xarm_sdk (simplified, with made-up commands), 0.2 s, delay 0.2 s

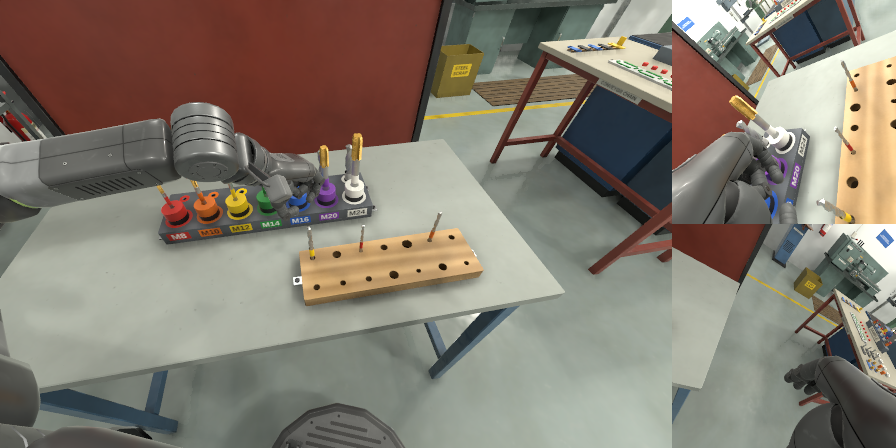R 327 -509 354, 0 0 -100, 100 0 0, 96, tips 15 -12 123, 21 106 124, 4 106 125, -13 107 122, -28 104 102. L 437 145 162, 7 -3 -100, -85 52 -7, 11, tips 17 -28 106, 17 -66 108, 7 -43 74, -10 -40 66, -21 -39 59. Base. Head 11 46. Camera 89 13 530, 65 13 -75, 18 -98 -1
right.set_servo_cartesian([326.6, -508.8, 353.8, 179.9, -0.1, 90.0])
right.set_gripper_position(850)
right.move_thumb(14.9, -12.0, 123.1)
right.move_index(21.1, 105.6, 124.2)
right.move_middle(3.9, 106.3, 125.3)
right.move_ring(-12.5, 106.7, 121.6)
right.move_little(-28.2, 104.4, 102.2)
left.set_servo_cartesian([436.7, 144.8, 162.2, -175.7, 0.4, -121.4])
left.set_gripper_position(100)
left.move_thumb(17.4, -28.4, 106.5)
left.move_index(17.4, -65.8, 107.8)
left.move_middle(6.6, -43.5, 73.6)
left.move_ring(-10.0, -40.4, 65.9)
left.move_little(-21.2, -39.5, 59.3)
base.move(0.0, 0.0, 0.0)
head.move(10.5, 46.2)

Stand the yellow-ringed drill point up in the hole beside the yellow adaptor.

right.set_servo_cartesian([326.6, -508.8, 353.8, 179.8, -0.1, 90.0])
left.set_servo_cartesian([421.9, 131.3, 141.1, -175.9, 0.1, -124.5])
left.move_thumb(17.4, -28.5, 106.4)
left.move_index(17.1, -65.8, 107.7)
left.move_middle(6.6, -43.5, 73.7)
left.move_ring(-9.9, -40.0, 65.1)
left.move_little(-20.9, -39.5, 59.5)
